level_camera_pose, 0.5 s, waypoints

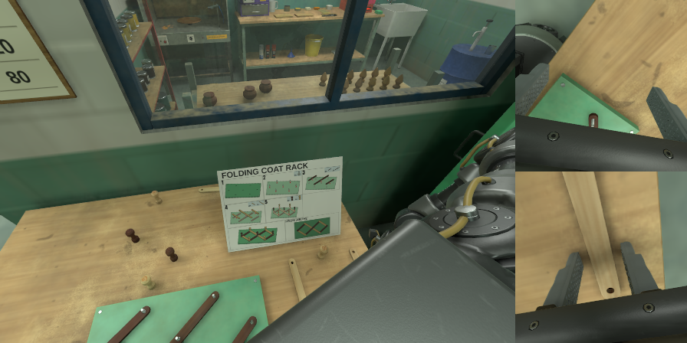R 350 756 247, 0 100 0, 99 0 15, 44. L -530 606 -77, 0 100 0, -63 0 78, 110. Base. Camera 769, 0 72 69, 100 0 0
R588689312500600500599500515044 L367651231500600500437500578110 B500500500

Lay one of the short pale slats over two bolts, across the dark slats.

R588689312500600500599500515000 L367652231
